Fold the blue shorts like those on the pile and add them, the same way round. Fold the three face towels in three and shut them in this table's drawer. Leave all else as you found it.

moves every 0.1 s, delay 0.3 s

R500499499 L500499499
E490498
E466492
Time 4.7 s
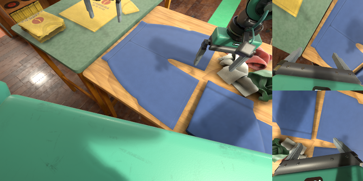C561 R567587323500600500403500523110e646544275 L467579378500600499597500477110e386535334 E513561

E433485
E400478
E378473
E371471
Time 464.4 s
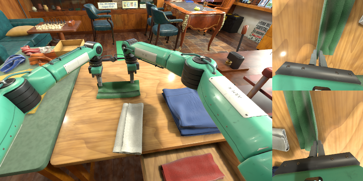C543 R492620402502599486487514598005e555561341 L445622395502599487513487402008e405569317 E492542

R503485490 L502484490
R502485490500499500500 L502485489
R502485489 L501486488500499500500
R501486489 L501487488e494492499
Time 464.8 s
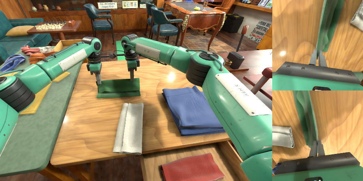C543 R492614399502599486487514598005e559558341 L446616391502599487513487402008e401567316 E492542

R501489491 L501489490e496493499
R502492493 L501491492
hold
R501498498
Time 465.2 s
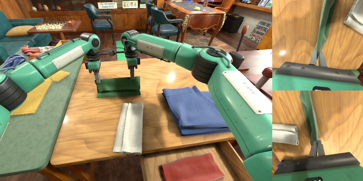C543 R493608395502599487486513598005e563555341 L446610387502599487514487402008e397564315 E492542

hold
hold
hold
hold
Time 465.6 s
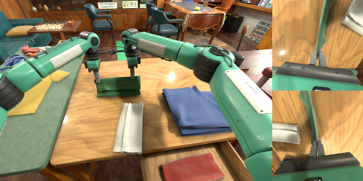C543 R493607394502599486486514598005e564555341 L446609386502599487514487402008e396564314 E492542

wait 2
R501495498 L500494497
R501489496 L500488496
R501483494 L501481494
R501479492 L501477492499499500500
R502478491 L501476490
R503477490e500496501 L502477490e499485499
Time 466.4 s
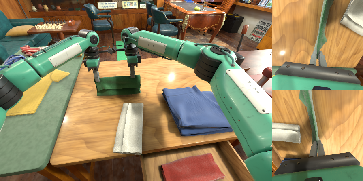C543 R493603393502599487486514598005e564553341 L446605385502599487514487402008e396562314 E492542

R504477489e505490499 L504477489e499478499
R505478488 L504476488e497476497
R506478487 L505477486e497477497
R506480486 L506480486e498482497
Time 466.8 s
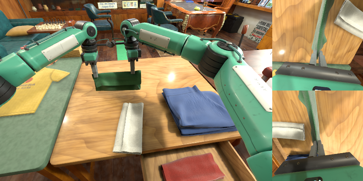C543 R494593389502599486486514598005e567548340 L447595381502599486515486402008e394555313 E492542

R507481484 L507482484e498485498
R508485481 L508485481e496486496
R509488479 L509487479e496487496
R510490478e516491496 L509489478e496492496
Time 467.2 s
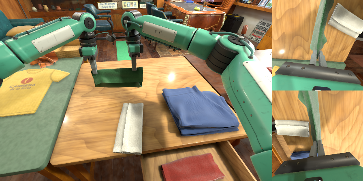C543 R496586383502599487486513598005e573544339 L450587375502599486515486402008e391547311 E492542

R510491478e517487494 L510492478
R509492479e516489494 L510493478
R508496482499499500500e512495496 L508495482
R506497487 L505497487
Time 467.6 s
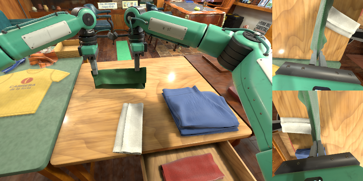C543 R500581375502599487486513598005e580540337 L454583367502599486515486402008e388542309 E492542

R503499492 L503499493
hold
hold
hold
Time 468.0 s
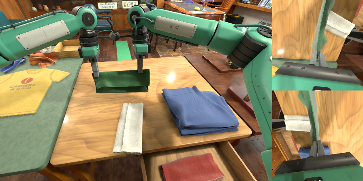C543 R503580369502599486485514598005e585538336 L456582361502599486515486402008e386542308 E492542

hold
L500499498
hold
hold
